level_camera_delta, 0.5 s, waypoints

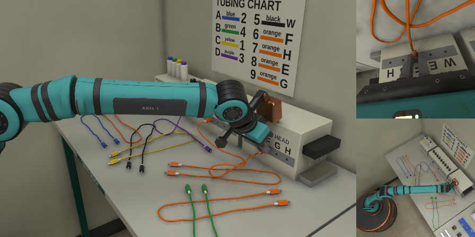R 232 466 798, 51 80 33, -55 0 84, 13. Camera 1384, -1 42 91, 100 3 0

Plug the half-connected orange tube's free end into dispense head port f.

R503501501500500499487
